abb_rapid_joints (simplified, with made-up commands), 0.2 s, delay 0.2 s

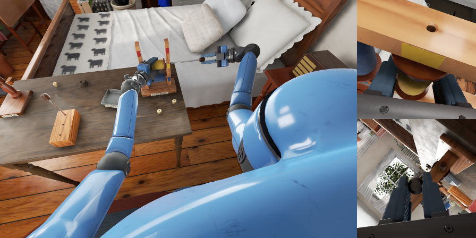R joints 47 41 70 69 -96 -126, 625 -500 161, 69 62 -37, -60 22 -77, 20. L joints -31 42 60 44 -30 -127, 716 -263 160, 61 -77 -18, 19 -8 98, 48. Torso joints 552. Base. Camera 90 -36 668, 47 -27 -84, -50 -86 0
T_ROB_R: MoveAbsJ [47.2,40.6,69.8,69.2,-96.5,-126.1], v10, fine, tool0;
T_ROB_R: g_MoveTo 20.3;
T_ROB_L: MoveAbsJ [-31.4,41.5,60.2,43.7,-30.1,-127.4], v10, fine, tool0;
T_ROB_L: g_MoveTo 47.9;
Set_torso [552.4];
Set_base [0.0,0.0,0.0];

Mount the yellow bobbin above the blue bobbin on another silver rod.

T_ROB_R: MoveAbsJ [45.3,39.1,72.7,68.6,-95.4,-124.3], v80, fine, tool0;
T_ROB_R: g_MoveTo 0.0;
T_ROB_L: MoveAbsJ [-31.2,41.7,59.9,44.7,-30.5,-128.4], v20, fine, tool0;
T_ROB_L: g_MoveTo 38.5;
